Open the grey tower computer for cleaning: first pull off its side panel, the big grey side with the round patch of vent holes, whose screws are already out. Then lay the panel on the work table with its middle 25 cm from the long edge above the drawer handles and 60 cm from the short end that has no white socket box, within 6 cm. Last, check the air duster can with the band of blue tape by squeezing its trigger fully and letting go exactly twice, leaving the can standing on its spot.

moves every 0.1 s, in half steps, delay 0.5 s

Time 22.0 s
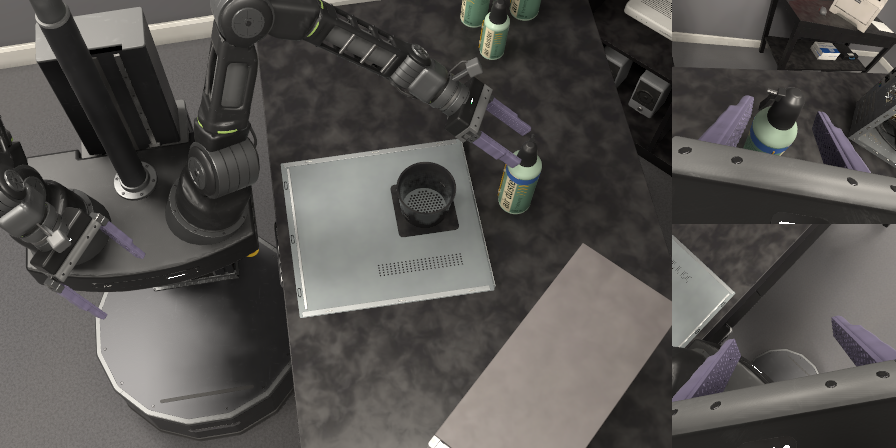C564 R390853396551583478454504412110e319796487 L571873470579549464466486407072e448791491

L499498498
hold
hold
L498498499500500500464
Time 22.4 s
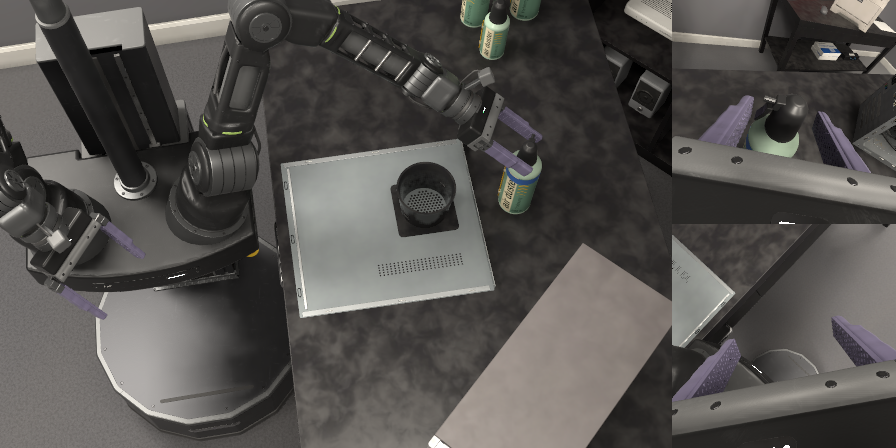C564 R390853396551583478453504412110e319796487 L576876467579549464466486407072e454792490

hold
hold
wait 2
L499500496
hold
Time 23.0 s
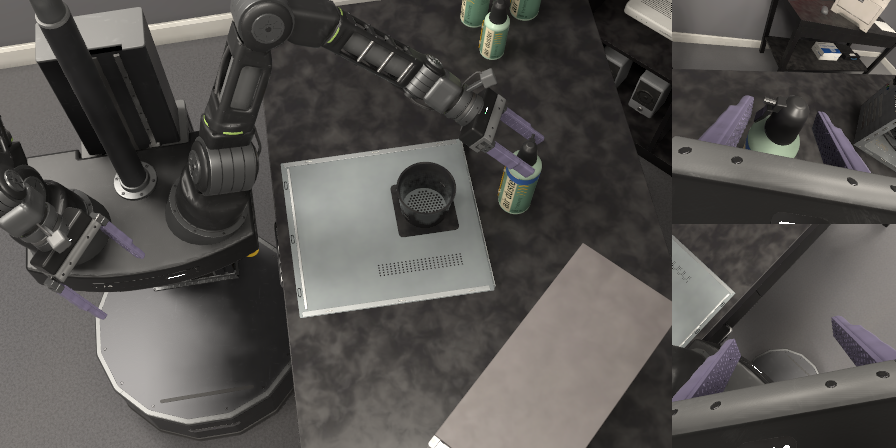C564 R390853396551583478453504412110e319796487 L576876467579549464467486407072e454792489

hold
hold
L497498497500500500492
hold
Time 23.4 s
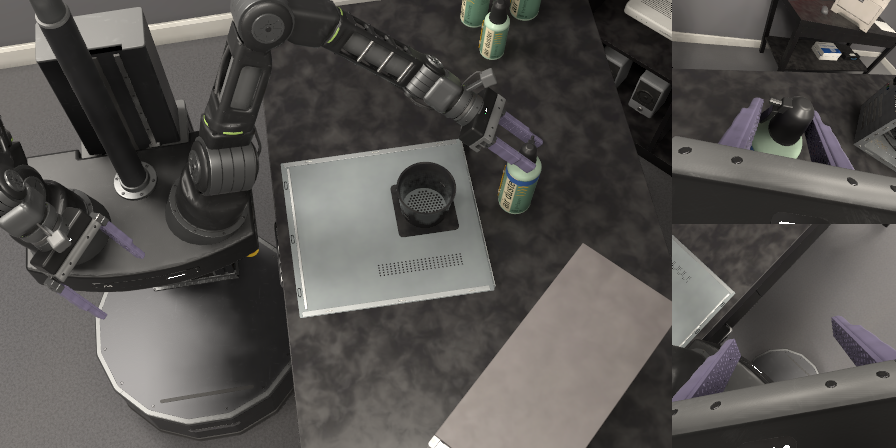C564 R390853396551583478453504412110e319796487 L576876467579550464467486407043e454792489

L498498499
hold
hold
hold
L497498497500500500524
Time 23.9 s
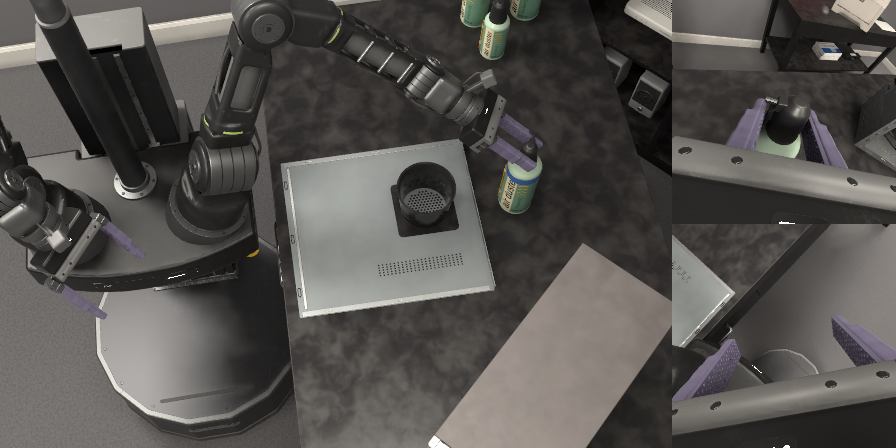C564 R390853396551583478453504412110e319796487 L576876467579550465467486407043e454792489

hold
hold
hold
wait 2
L498498499500500500470
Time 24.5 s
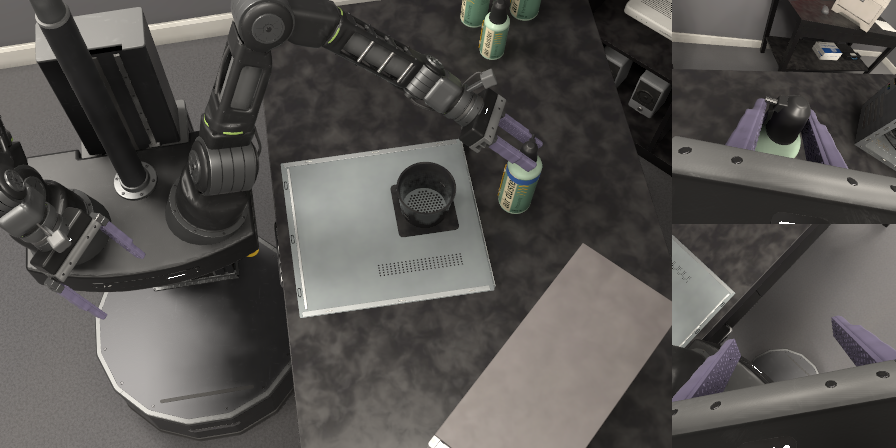C564 R390853396551583478453504412110e319796487 L576876467579550465467487407045e454792489

hold
hold
hold
hold
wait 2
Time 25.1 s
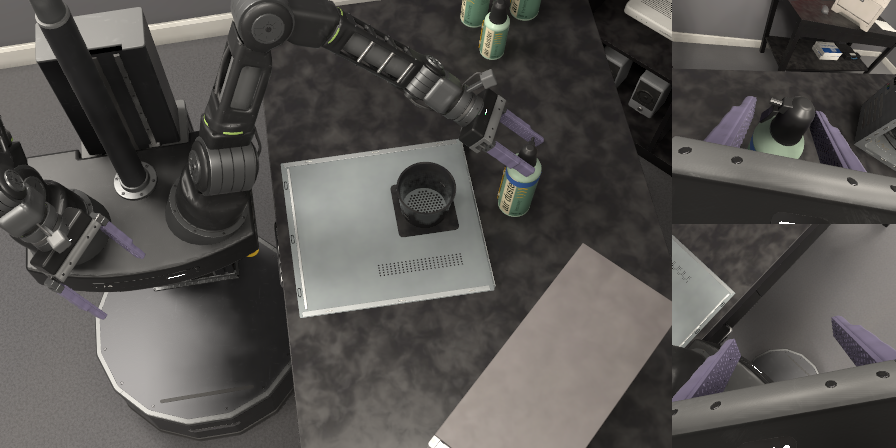C564 R390853396551583478453504412110e319796487 L576876467579550464467486407066e454792489

hold
L498496501500500500492
hold
hold
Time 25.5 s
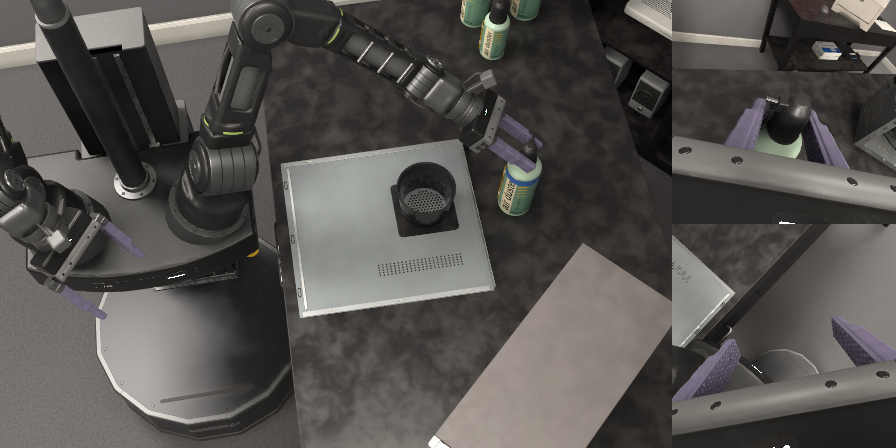C564 R390853396551583478453504412110e319796487 L576876467579550465467486407042e454792489

hold
hold
hold
L498496499499500498540
hold
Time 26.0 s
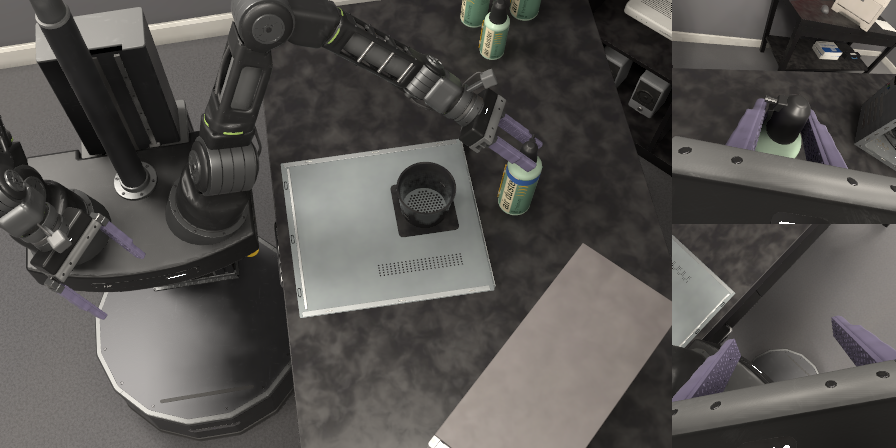C564 R390853396551583478453504412110e319796487 L576876467579550465467486407042e454792489

hold
hold
hold
hold
hold
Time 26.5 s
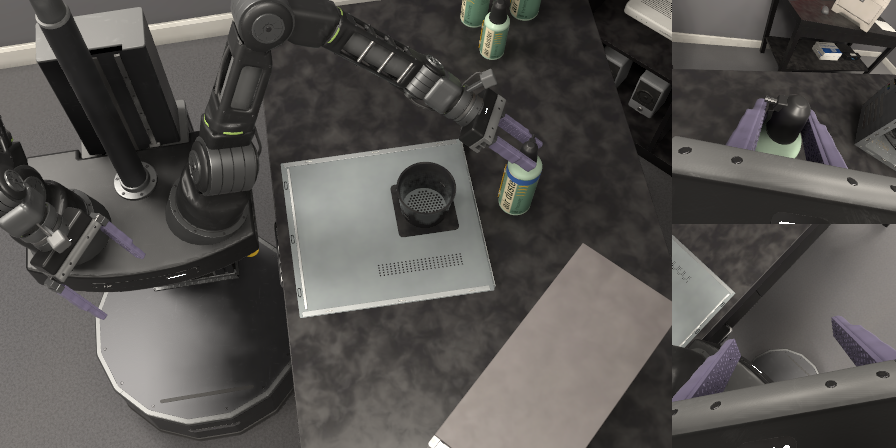C564 R390853396551583478453504412110e319796487 L576876467579549465467486407042e454793490

hold
hold
hold
L496496499
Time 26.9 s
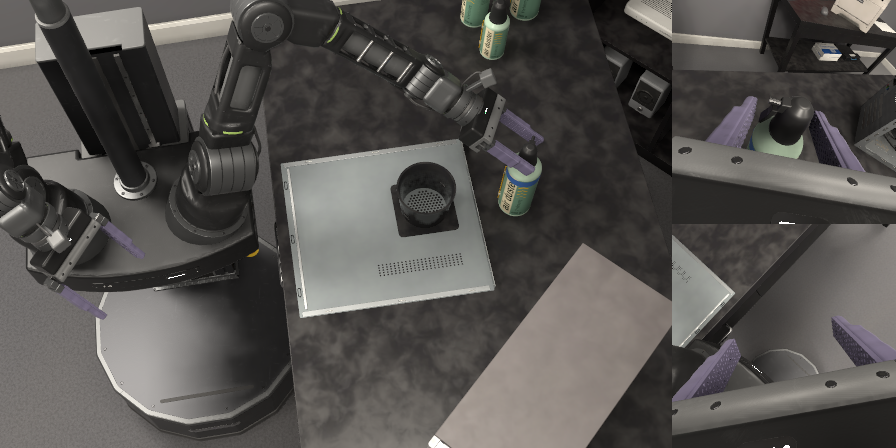C564 R390853396551583478453504412110e319796487 L576876467580549464467486407074e454793490

L490494501
L481488505
L470480510
L462474514
L459472515
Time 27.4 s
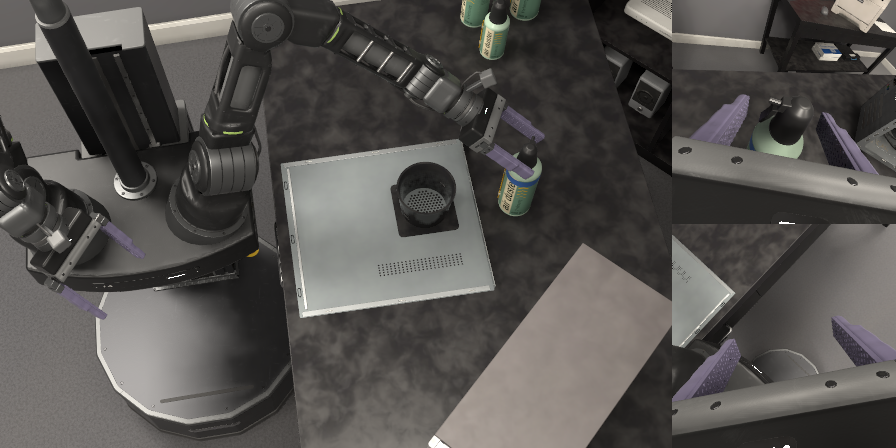C564 R390853396551583478453504412110e319796487 L576876467579549464467486407082e454792490

L457468516
L455460516
L453454519
L453454519
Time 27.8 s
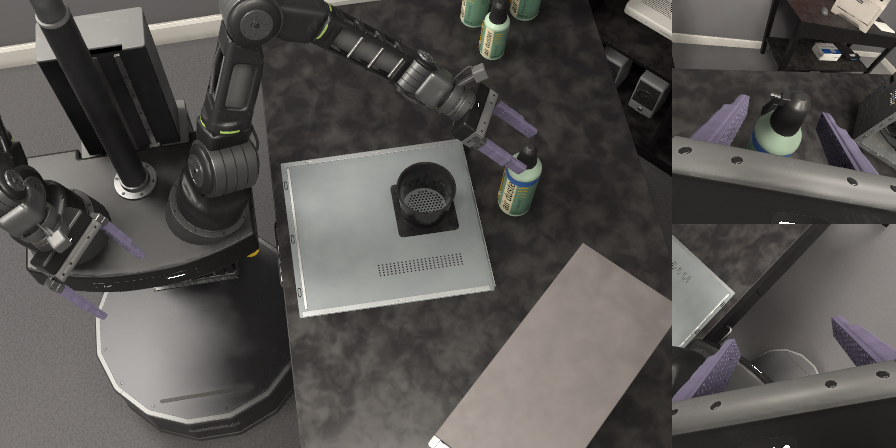C564 R390853396551583478453504412110e319796487 L570872470580549465467486407082e447791491

L460460515
L471470508
L485482504
hold
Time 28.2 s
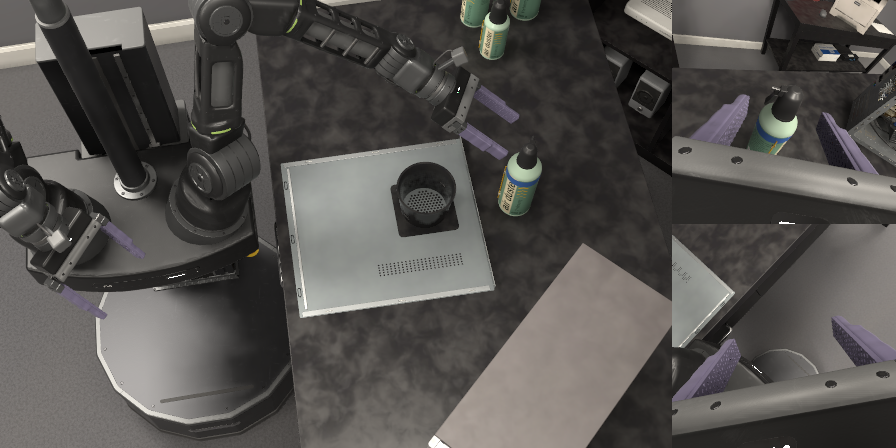C564 R390853396551583477453504412110e319796487 L561864474580549465467487407082e434788489

hold
hold
hold
hold
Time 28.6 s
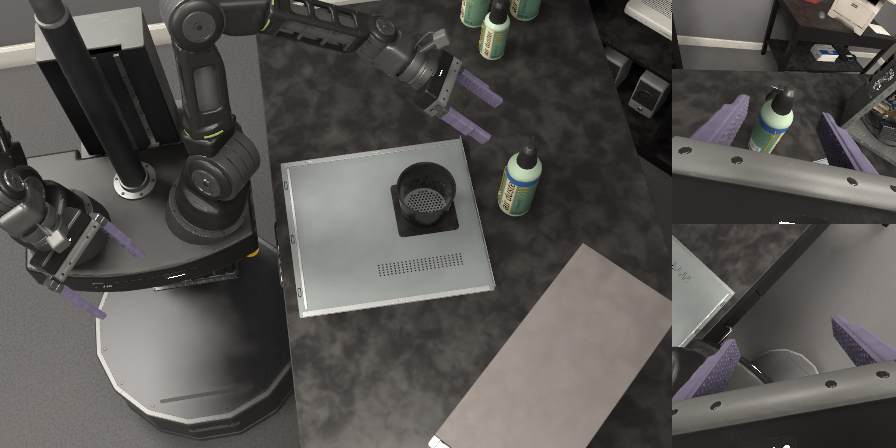C564 R390853396551583477453504412110e319796487 L554858477580549465467486407082e426787486

hold
hold
hold
hold
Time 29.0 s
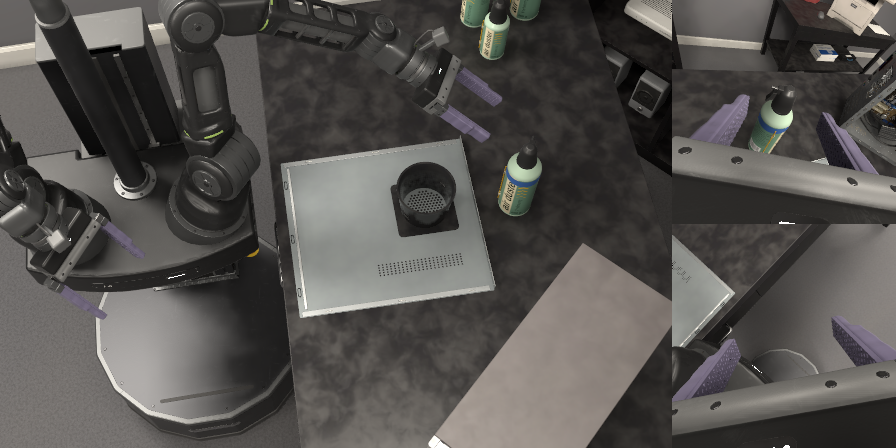C564 R390853396551583477453504412110e319796487 L555858477579549464467486407082e426787486

hold
hold
hold
hold
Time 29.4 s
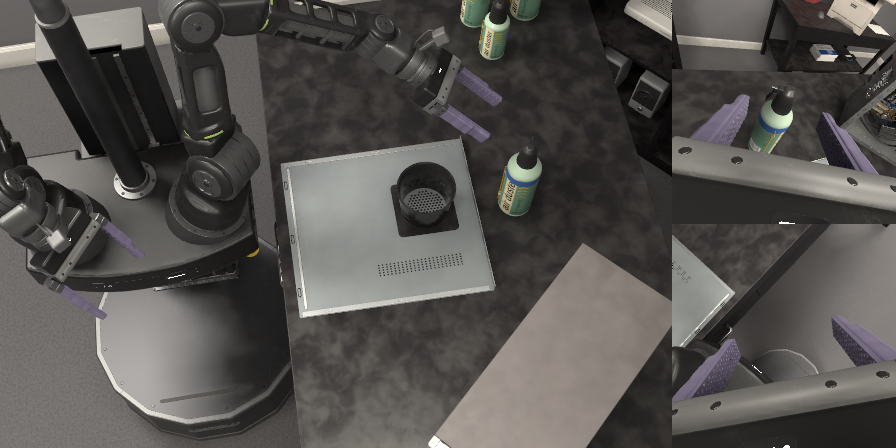C564 R390853396551583478453504412110e319796487 L555858477579549464467486407082e426787486

hold
hold
hold
hold
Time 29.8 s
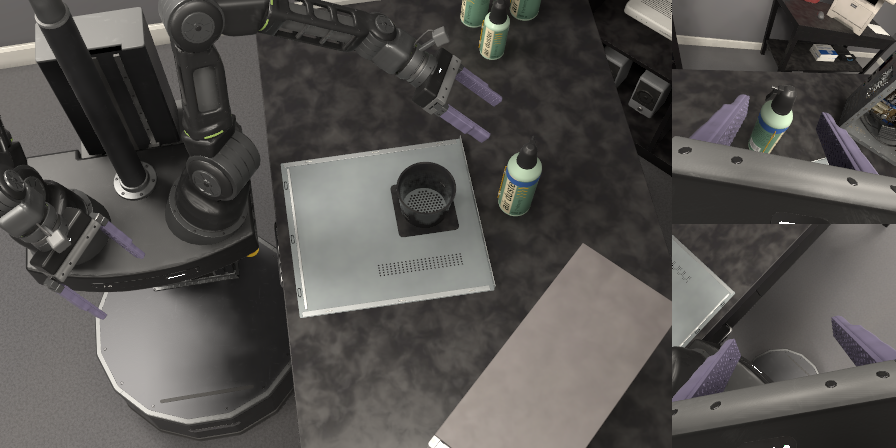C564 R390853396551583478453504412110e319796487 L555858477579549464467486407082e426787486

done
